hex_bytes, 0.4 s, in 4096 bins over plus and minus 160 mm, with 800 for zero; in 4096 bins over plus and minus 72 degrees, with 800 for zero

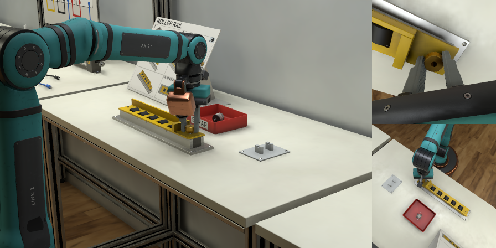R -2 543 1656, 0 100 0, 96 0 -29, 26. Camera 602, -1 31 95, 100 3 0

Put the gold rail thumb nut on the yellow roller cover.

7FE7FA7FE802803374A09
